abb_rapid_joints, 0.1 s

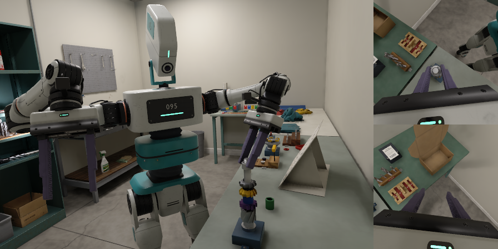R joints 104 62 -81 94 -100 89 39, 570 -382 1121, 46 -7 -88, -14 -99 0, 72. L joints 108 45 -101 95 -58 72 -48, 478 118 1047, -3 -45 -89, -100 6 0, 33. Torso joints 375. Base. Camera 1089 -342 1325, -90 39 -19, 41 91 -7
T_ROB_R: MoveAbsJ [103.8,61.8,-81.0,93.9,-100.0,89.3,38.9], vmax, fine, tool0;
T_ROB_R: g_MoveTo 72.0;
T_ROB_L: MoveAbsJ [108.3,45.3,-101.2,95.0,-57.5,71.9,-47.8], vmax, fine, tool0;
T_ROB_L: g_MoveTo 32.9;
Set_torso [375.3];
Set_base [0.0,0.0,0.0];

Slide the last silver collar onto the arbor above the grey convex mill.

T_ROB_R: MoveAbsJ [103.8,61.9,-80.9,94.0,-100.0,89.3,38.9], vmax, fine, tool0;
T_ROB_L: MoveAbsJ [105.5,45.7,-102.1,96.2,-59.6,69.2,-48.2], vmax, fine, tool0;
T_ROB_L: g_MoveTo 23.1;
Set_base [-0.1,-0.1,0.0];
